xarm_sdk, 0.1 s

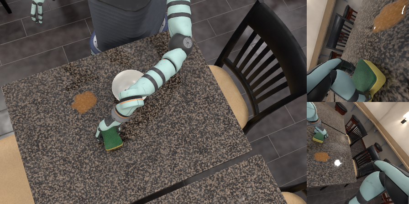R 507 -77 1032, 0 0 -100, 100 0 0, 81, tips 13 -10 103, 18 89 104, 3 90 105. L 760 253 783, 26 23 -94, -66 75 0, 44, tips 13 -11 104, 18 -67 105, 4 -68 106. Camera 1023 454 1966, -35 -8 -93, -37 93 6
right.set_servo_cartesian([506.6, -76.8, 1031.7, -179.9, 0.1, 90.1])
right.set_gripper_position(850)
right.move_thumb(12.6, -10.3, 103.3)
right.move_index(17.8, 89.0, 104.3)
right.move_middle(3.4, 89.6, 105.3)
left.set_servo_cartesian([760.4, 253.3, 783.2, 179.9, 20.0, -138.7])
left.set_gripper_position(465)
left.move_thumb(13.1, -11.0, 104.4)
left.move_index(17.7, -66.9, 105.1)
left.move_middle(3.5, -68.5, 105.5)

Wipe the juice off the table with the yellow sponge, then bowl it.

right.set_servo_cartesian([506.5, -76.8, 1031.7, -179.9, 0.1, 90.0])
left.set_servo_cartesian([758.4, 244.4, 796.1, 179.9, 20.0, -138.7])
left.set_gripper_position(306)
left.move_thumb(13.1, -18.0, 104.0)
left.move_index(17.7, -62.6, 104.9)
left.move_middle(3.5, -65.3, 105.2)
